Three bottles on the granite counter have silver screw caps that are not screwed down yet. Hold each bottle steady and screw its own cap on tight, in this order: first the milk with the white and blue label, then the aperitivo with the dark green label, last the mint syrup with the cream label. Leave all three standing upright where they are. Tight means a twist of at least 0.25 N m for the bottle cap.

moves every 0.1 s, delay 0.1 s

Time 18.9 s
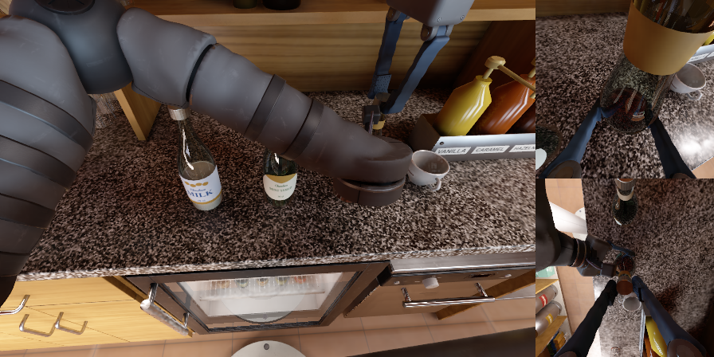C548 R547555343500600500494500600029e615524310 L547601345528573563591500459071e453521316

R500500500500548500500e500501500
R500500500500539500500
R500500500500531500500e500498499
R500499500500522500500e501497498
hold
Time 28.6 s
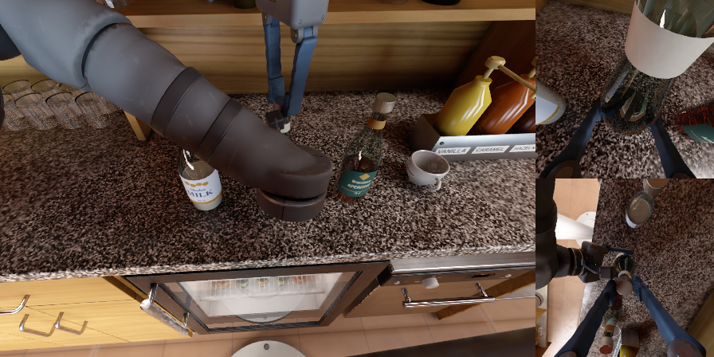C548 R504555340500600500468500595029e583510323 L504601343499574568600500502073e434511313

R500500500500539501500
R500500500500532500500
R500500500500521500500
R500500500500512500500
hold
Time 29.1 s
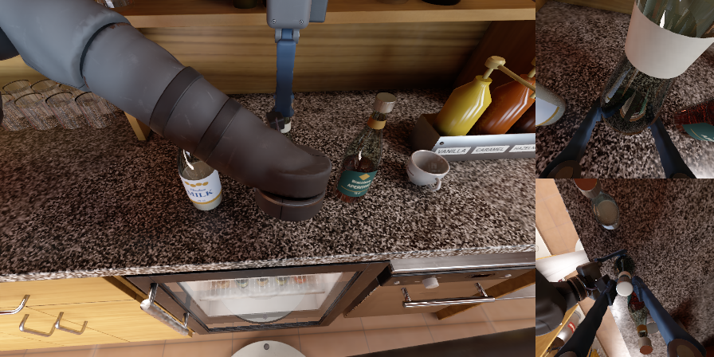C548 R504555340500600500510500599030e583512324 L504601343499574567600500501073e434511313

hold
hold
hold
R500500499500501500540 L499500501500498500540
R500500499500501500540 L499500501500498500540
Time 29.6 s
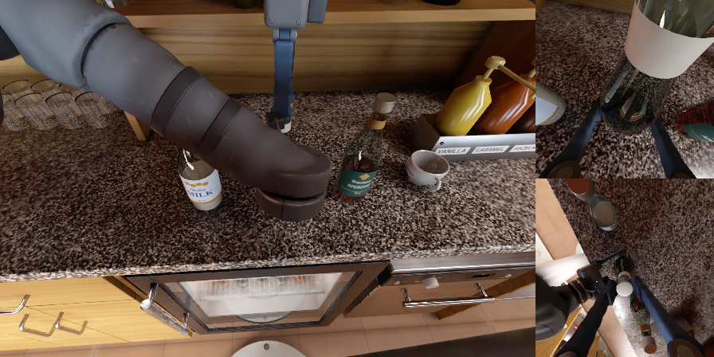C548 R504555340500600500514500599029e583512324 L504601343499574567600500501073e434511313

R500500499500501500540 L499500501500498500540
R500500500500501500540 L500500501500499500540
R500500501500501500540 L500500501500499500540
R500500501500501500540 L500500500500500500538
R500500500500500500540
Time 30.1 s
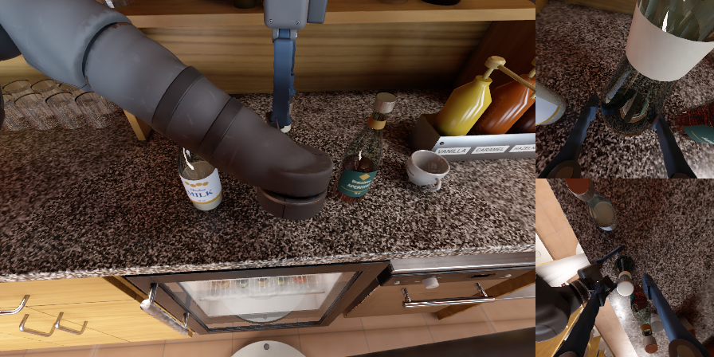C548 R504555340500600500515500599069e583512324 L504601343498574567600500502113e434511313

R500500500500500500540
R500500500500500500539
hold
hold
hold
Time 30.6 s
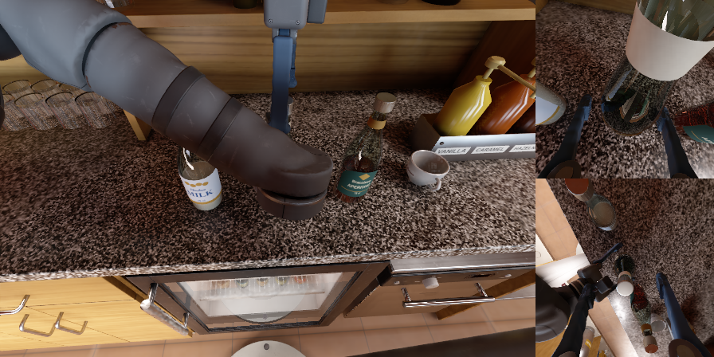C548 R504555340500600500515500599124e583512324 L504601343498574567600500502124e434511313

R500497500500498500500 L500499498
R500493500500495500500 L500497494
R500485499500489500500 L501492488
R500476499500482500500 L501487481
R502467496504475501500 L501482474
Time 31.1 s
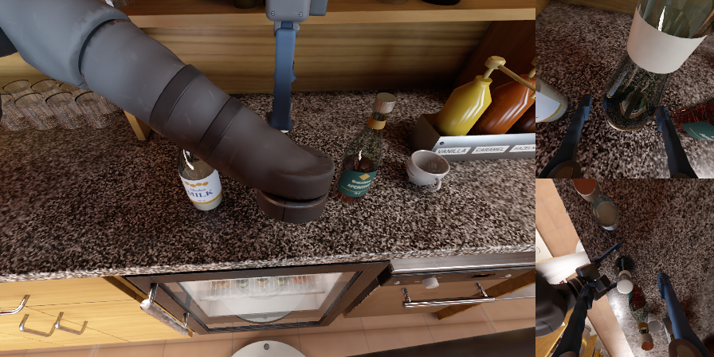C548 R504551340500600500506500600124e583509323 L504599340498574567600500502124e435509312

R505461491509470503500 L501479468
R510461483515467505500 L501476464e506482490
R514466475520465506500 L501475463
R516474471520467505500 L501477465
R516481471517471503500 L501479469
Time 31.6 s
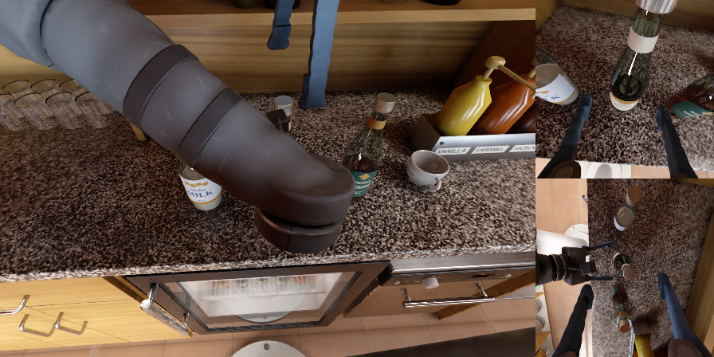C548 R508537334491598518464480591124e592502315 L504590327499574568600500502124e437502308

R514487475512477500500 L501484475
R510491481507483499500 L500488481
R507495487504489498500 L500492488
L500496493
R502499497
